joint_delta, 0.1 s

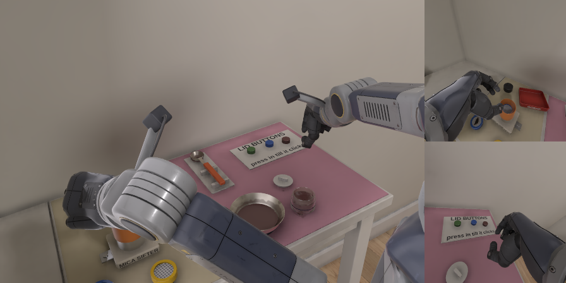R joints -79 85 114 108 -84 -19 30, 493 -157 901, 32 2 -95, 59 -78 19, 9, tips 18 29 107, 18 64 108, 6 44 74, -10 40 66, -21 39 60. L joints -6 21 35 113 14 -77 20, 540 302 985, 49 -41 -77, -77 -62 -17, 28, tips 15 -26 124, 24 -68 125, 6 -69 126, -10 -40 66, -22 -39 59. Torso joints 575. Base. Camera 87 460 1358, 65 -54 -53, -67 -73 -7

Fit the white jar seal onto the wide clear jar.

R474477468452306409729501t500500500i500500500m499500500r500500500l500500500 L500501500500499499501500t500500500i500499500m500500500r500500500l500500500 B500500500
